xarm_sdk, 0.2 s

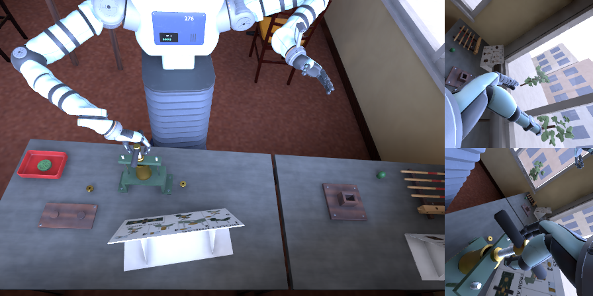R 429 -179 278, 16 8 -98, 9 99 9, 37, tips 13 13 105, 20 63 105, 5 63 106. L 456 362 617, 94 -28 17, -33 -88 35, 81, tips 13 10 103, 18 -89 104, 3 -89 105. Base. Camera 954 -74 1094, -52 21 -83, 18 98 13
right.set_servo_cartesian([429.3, -179.5, 278.0, 174.5, 8.8, 174.2])
right.set_gripper_position(394)
right.move_thumb(12.9, 13.1, 104.7)
right.move_index(20.2, 62.9, 105.4)
right.move_middle(4.8, 63.2, 105.8)
left.set_servo_cartesian([456.4, 361.5, 617.1, 63.8, -67.1, 97.6])
left.set_gripper_position(850)
left.move_thumb(12.7, 10.3, 103.3)
left.move_index(17.8, -89.0, 104.3)
left.move_middle(3.4, -89.5, 105.3)
base.move(0.0, 0.0, 0.0)

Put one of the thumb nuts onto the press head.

right.set_servo_cartesian([429.2, -179.7, 278.1, 174.5, 8.8, 174.2])
right.set_gripper_position(512)
right.move_thumb(12.7, 8.8, 104.7)
right.move_index(20.1, 69.5, 105.3)
right.move_middle(4.8, 69.3, 105.6)
left.set_servo_cartesian([456.4, 361.5, 617.2, 63.9, -67.0, 97.5])
base.move(-0.1, 0.1, 0.0)
